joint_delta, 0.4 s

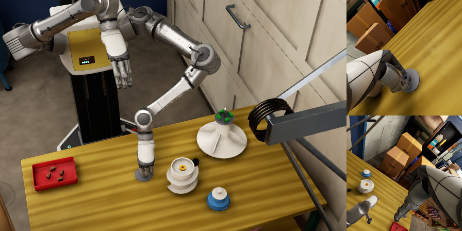R joints 118 38 -58 67 -101 103 -127, 614 11 528, 0 0 -100, 100 0 0, 104, tips 9 -10 133, 25 112 135, 7 113 135, -11 113 131. L joints 85 45 -105 111 37 -55 97, 653 58 21, 0 1 -100, -97 23 0, 8, tips 15 -31 134, 17 -63 136, 7 -47 75, -11 -44 66. Torso joints 630. Base. Camera 1824 -237 1544, -67 24 -70, 33 95 1

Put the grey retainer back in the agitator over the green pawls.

L516518506518519497489492t502486497i502513496m500500495r500499495 B500500500
